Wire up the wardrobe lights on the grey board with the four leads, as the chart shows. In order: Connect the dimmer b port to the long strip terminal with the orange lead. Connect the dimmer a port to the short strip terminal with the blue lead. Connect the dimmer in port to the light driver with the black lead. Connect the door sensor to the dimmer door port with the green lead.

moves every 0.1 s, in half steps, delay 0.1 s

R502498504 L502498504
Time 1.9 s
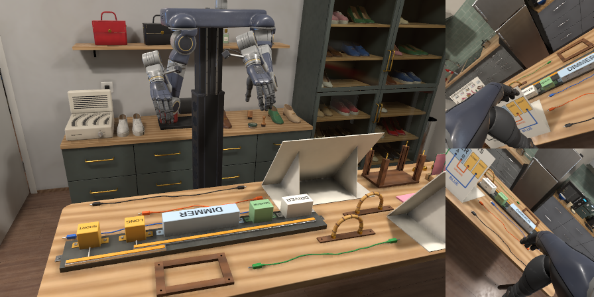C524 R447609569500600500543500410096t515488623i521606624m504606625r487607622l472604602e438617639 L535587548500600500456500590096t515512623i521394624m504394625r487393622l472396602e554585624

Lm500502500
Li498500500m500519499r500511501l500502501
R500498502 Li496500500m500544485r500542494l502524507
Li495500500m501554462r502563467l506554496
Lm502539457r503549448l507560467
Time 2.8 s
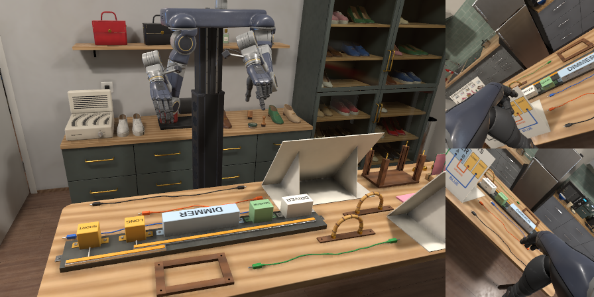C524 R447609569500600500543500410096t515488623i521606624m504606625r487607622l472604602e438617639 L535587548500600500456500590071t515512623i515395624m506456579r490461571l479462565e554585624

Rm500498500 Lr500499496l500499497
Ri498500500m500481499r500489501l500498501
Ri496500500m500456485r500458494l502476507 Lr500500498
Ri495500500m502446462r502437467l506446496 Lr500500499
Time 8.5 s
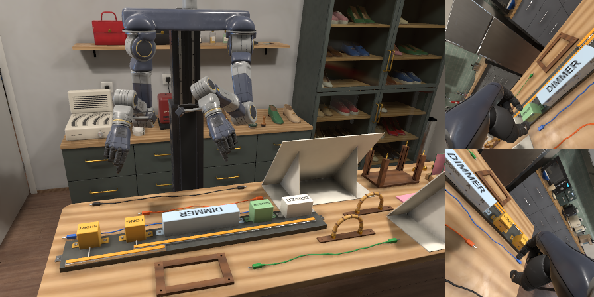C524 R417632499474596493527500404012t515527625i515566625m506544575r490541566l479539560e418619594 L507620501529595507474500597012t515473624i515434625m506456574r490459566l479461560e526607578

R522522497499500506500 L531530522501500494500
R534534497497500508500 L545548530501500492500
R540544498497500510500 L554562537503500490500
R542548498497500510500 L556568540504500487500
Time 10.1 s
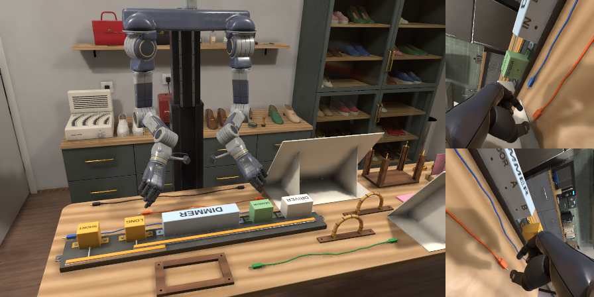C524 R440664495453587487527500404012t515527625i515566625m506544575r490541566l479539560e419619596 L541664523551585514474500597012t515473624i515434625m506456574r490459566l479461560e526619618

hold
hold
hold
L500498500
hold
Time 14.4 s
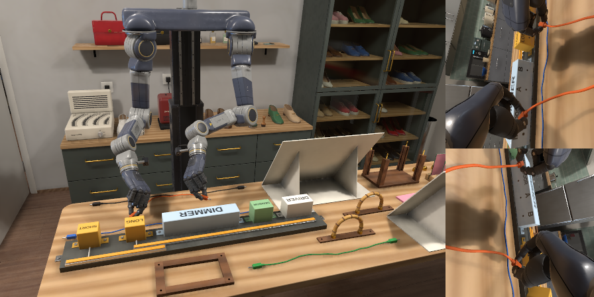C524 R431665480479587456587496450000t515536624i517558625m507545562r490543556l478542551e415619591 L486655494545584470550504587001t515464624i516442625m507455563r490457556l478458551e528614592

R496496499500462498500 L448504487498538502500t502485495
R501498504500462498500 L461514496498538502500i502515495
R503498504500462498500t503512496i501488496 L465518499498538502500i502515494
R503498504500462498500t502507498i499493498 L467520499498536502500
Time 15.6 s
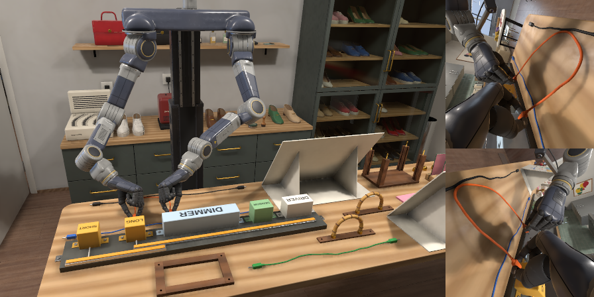C524 R433665476519587455597492525001t516535623i516559625m507545563r490543556l478542551e392609565 L462665485509584447596507528000t515464624i516442625m507455562r490457556l478458551e534602573

Lt501493498i501507498
Lt501494498i500506498
Lm500500501
Li501506498
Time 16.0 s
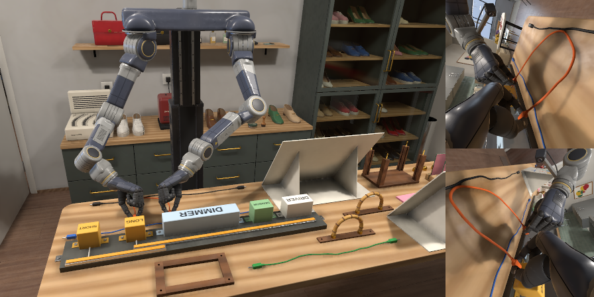C524 R433665476519587455596492526001t516535623i516559625m507545563r490543556l478542551e392608563 L462665484508584447596508526001t515465624i516442625m507455563r490457556l478458551e535600570

hold
hold
L501498504
Rt500506499r500500501l500500501
hold
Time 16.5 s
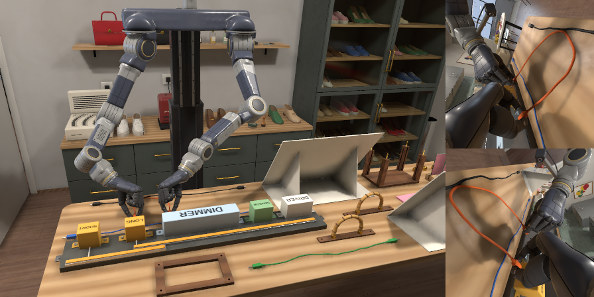C524 R433665476519587455596492526001t516535623i516559625m507545563r490543556l478542551e392608563 L461665484508584447596508526001t515465624i516441625m507455563r490457556l478458551e535600570

hold
hold
R502498500 L502500502
R502496498 L504500497
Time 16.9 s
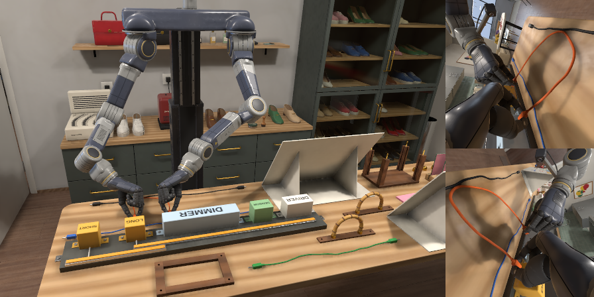C524 R433665476519587455596492526002t515535624i516559625m507545563r490543557l478542552e392608563 L461665484508584447596508526001t515465624i516441625m507455563r490457556l478458551e535600570

R503496495500498500500 L505498493502498500500
R503496493 L505496491
R503496493 L505496491
R503498493 L505498493
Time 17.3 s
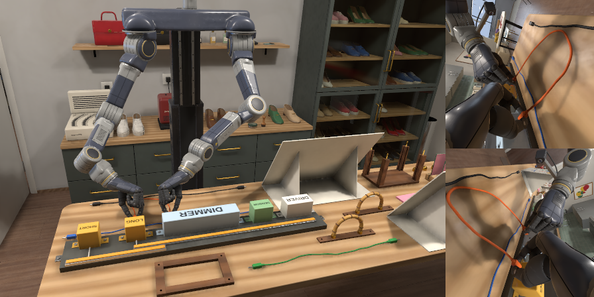C524 R433665475520587456596492527001t515535624i516559625m507545563r490543557l478542552e392607561 L462665483508585448596508527001t515465624i516441625m507455563r490457556l478458551e534599568

R503498493 L503498495
R503496493 L505498493
R503496493 L505498491
R505498491 L505496491
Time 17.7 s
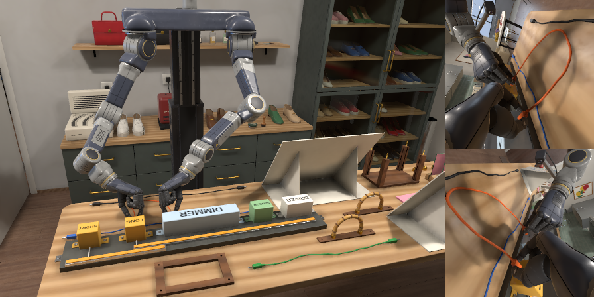C524 R434664473520587456596492527002t515535624i516559625m507545563r490543557l478542552e392606559 L463665480508585448596508527001t515465624i516441625m507455563r490457556l478458551e533597567

R504498489 L505496491500498502500t501492498i501508497
Rt499507498i501493498 Lt501494499i501507498
Rt499506498i501494498 L504498499500500500500t500494499
Rt499507498i501493498 Li501506498
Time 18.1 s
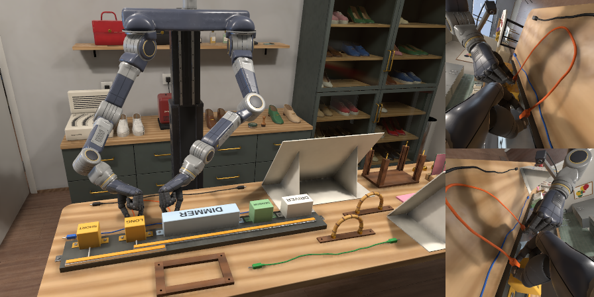C524 R434664471520587456596492527001t515535624i516559625m507545563r490543557l478542552e393605557 L463665478508585448596508528001t516465624i516442625m507455563r490457556l478458551e533596566

Rt500509497i502492497r500500499l501500499 Lt499492497i501508497
Rt500506498i501494498 L502498502t499490496i501510496
Lt500488496i502511496
Lt500487496i502512496m500500499
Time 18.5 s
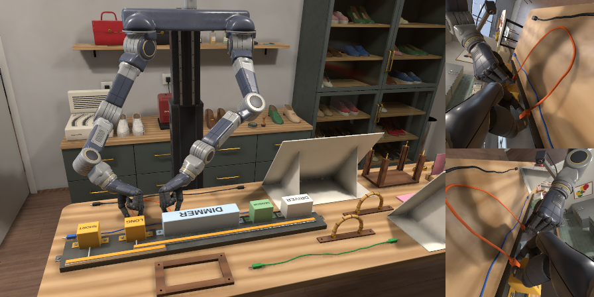C524 R434664471520587455596492527001t515535624i516558624m507545563r490543556l478542551e393605557 L464665478508585448596508528001t516465624i516443624m507455563r490457556l478458551e533596566

Lt500485495i502513495
Rl500500501 Li502514495
Rt500511496i501490497m500499501r500500501 Lt502475489i505524488m500500501r500500501
R502498498t501517494i503484494 L504500499t504463481i507534480
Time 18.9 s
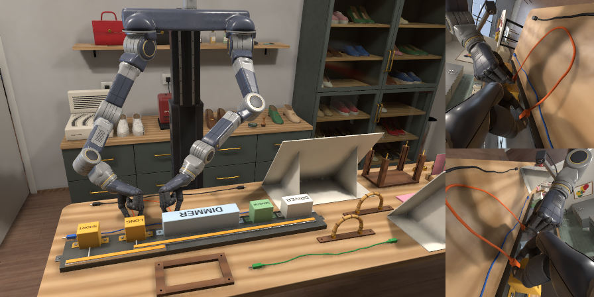C524 R434664471520587455596492527002t515535624i516558624m507545563r490543556l478542551e393605557 L464665479508585448596508528001t515464624i516442625m507455562r490457556l478458551e533596566

R501498494498500500500t501517494m499500500 L507500495t505463480i508535479
R502498486t501519493i503482493m500501499r499500499l500500499 L512500488t505463480r500500499
R503500479498502500500t502523490i503478490 L515500482498498498500t504463480m500500499
R502500473t502526488i504474487 L521502475i508535478
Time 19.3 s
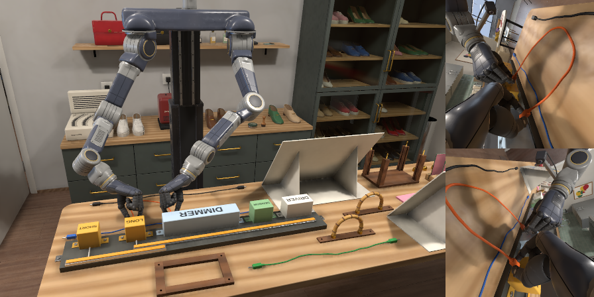C524 R434664470520587455596492527000t516536624i517558625m506545563r490543557l478542552e393605556 L464665478508585448596508527000t516463624i516443624m507455563r490457557l478458551e532596565

R502502471t502529486i505470484 L524502468
R501502467496502501500t502532484i507467481 L524504468500496500500t505463479i507535479r500499500
R500502474t502534482i508463478 L523506476
Rt504534481i507464479
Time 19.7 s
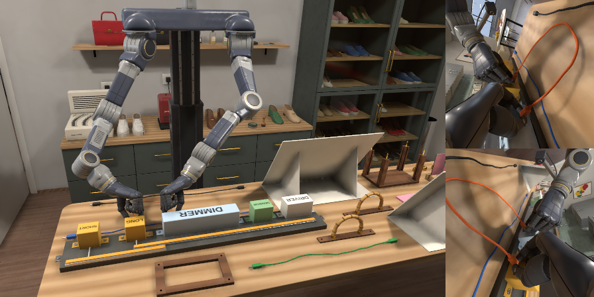C524 R435665467520587455596492527000t517539623i517559625m507545563r489543556l478542551e394603552 L465665475508585448596508528000t516461623i516441625m507455562r490457556l478458551e530594564

L519506481
hold
hold
R499500478 L521506479
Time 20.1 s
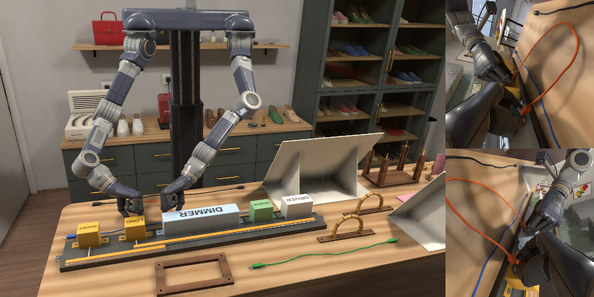C524 R435664467520587455596492527000t517539623i517559625m507545563r489543556l478542551e395602551 L465665475508585448596508528000t517460622i517440625m507455562r490457556l478458551e529594564

R498500476 L521504477498496498500
R500498474 L523504476
R500498472 L525502474
R500498472 L524502472
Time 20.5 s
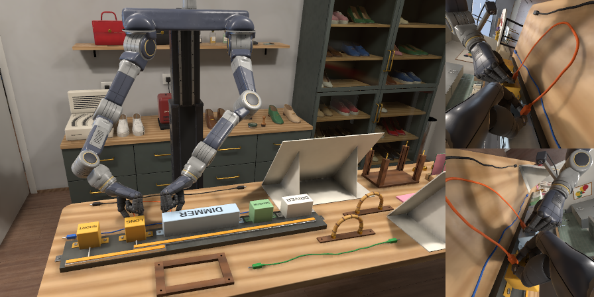C524 R435664467520587455596492528000t517539623i517559625m507545563r489543556l478542551e395602551 L465665475508585448596508528000t517460622i517440625m507455562r490457556l478458551e529594563

R500498470 L524502472
hold
L524502472
hold
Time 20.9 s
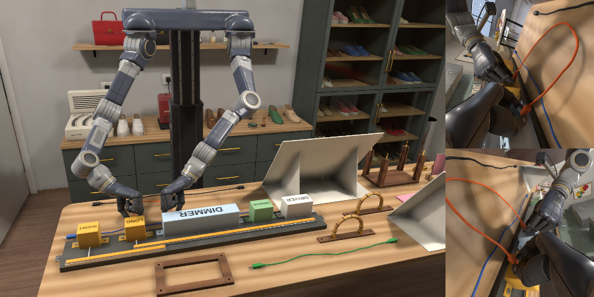C524 R435664466520587456596492528000t518539623i517559625m507545563r489543556l478542551e395602550 L465665475508585448596508528000t517460622i517440625m507455562r490457556l478458551e529594563

hold
R498498488498502500500t501518492i502480491 L512500488498498498500t501482492i502521491
R498498502t499500500i500499500 L503500504500500500500t499500500i500501500e518496499
R498498502500502500500t501499500i501501500 L501500506t500501500i500499500
R500498502t501498500i501503500 Lt501502500i501498500
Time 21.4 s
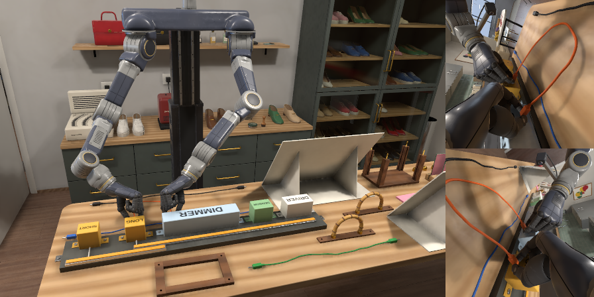C524 R435664467521587456596492528000t517538623i516560625m507545563r489543556l478542551e394603552 L465665475508585449596508527000t516461623i516439625m507455562r490457556l478458551e531594563

hold
R499498506498502500500 L501498508498498500500
R499504518e492506517 L493500519t500501500
R500510530 L484502531
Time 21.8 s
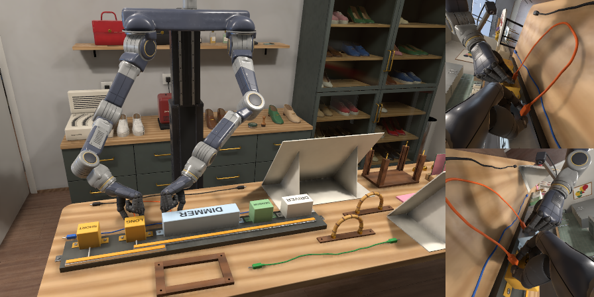C524 R435664467520587455596492527003t518536623i517563625m507545563r489543556l478542551e394604553 L466665475508585448596508528002t517463623i517436625m507455562r490457556l478458551e532594563

R500506524i500499500 L488500526
Ri500498500 Li500502500
R503498504
Rt498500501i499499500m499498511r501498510l501497509 Lt498505501i498502500m499501512r500503510l501503509
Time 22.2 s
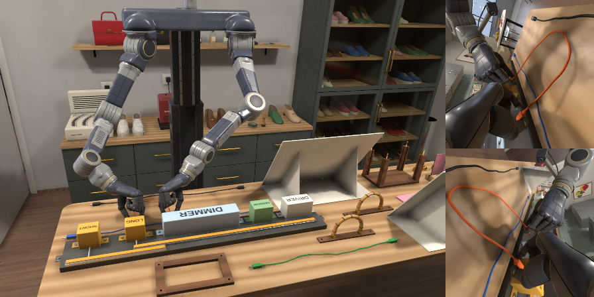C524 R434666471520587455596492527003t518535623i517562625m507545563r489543556l478542551e393605557 L463666479508585448596508528003t517464623i518437625m507455562r490457556l478458551e533596565

Rt497496501i499497500 Li498504500
hold
Ri500497500 L501498504i500505500
Rt500501500i499500500 Lt500501501i501505500
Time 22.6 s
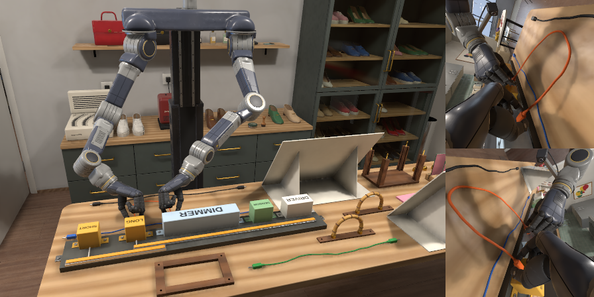C524 R435666471520587455596492527004t515532624i516560625m506543573r490541565l479539559e393605557 L463666479508585448596508528005t515469624i516441625m506456574r490460566l479461559e533596565

Rt501509498i501494498m500500499r500500499l500501499
Rt501516495i502486495m500500497r500500497l501500497 Lt501494498i501507497m500500499r500500499l500500499
Rt502518494i503482493l501501497 Lt501486495i502513494m500500497r500500497l500500497
Ri503483493m500500497r500500497 Lt502481493i503518491l501500497
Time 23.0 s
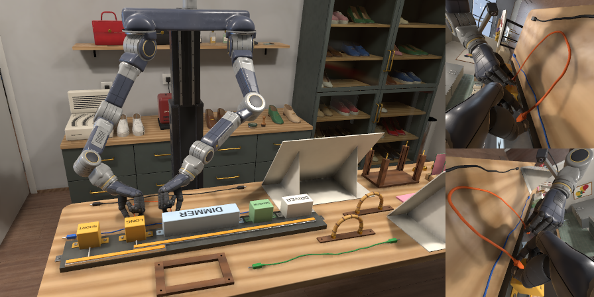C524 R435666471520587455596492527000t515535624i516558625m506543573r490541565l479539558e393605557 L463666479508585448596508528003t515469624i516444626m506456574r490460566l479461560e533596565

Rt502517494m500500497r500500497l501500498 Lt502483494i503517492m500500497r500500497
Rm500500497l500500498 Li503517493m500500497r500500497l501499497
Rm500500497r499500497l500500498 Lm500500497
Rm500500497l500500498 Lm500500497r500500497l500500498
